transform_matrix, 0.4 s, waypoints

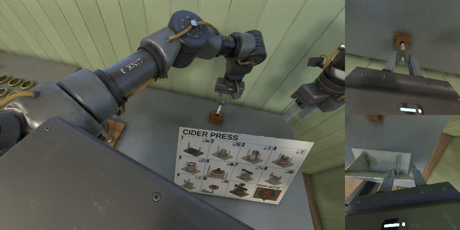R 520 -182 313, 0 -1 -100, 63 -78 0, 46. L 625 34 149, 0 0 -100, -22 98 0, 31. Base. Camera 114 34 685, 50 27 -82, 47 -88 0
right matrix: 0.780 0.625 -0.002 0.520 0.625 -0.780 -0.007 -0.182 -0.006 0.004 -1.000 0.313; gripper: 0.046
left matrix: -0.975 -0.222 -0.003 0.625 -0.222 0.975 0.000 0.034 0.003 0.000 -1.000 0.149; gripper: 0.031
base: 0.000 0.000 0.000

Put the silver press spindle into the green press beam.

right matrix: 0.780 0.625 -0.002 0.520 0.625 -0.780 -0.007 -0.182 -0.006 0.005 -1.000 0.313
left matrix: -0.800 -0.586 -0.132 0.587 -0.579 0.810 -0.087 0.091 0.158 0.007 -0.987 0.177; gripper: 0.000
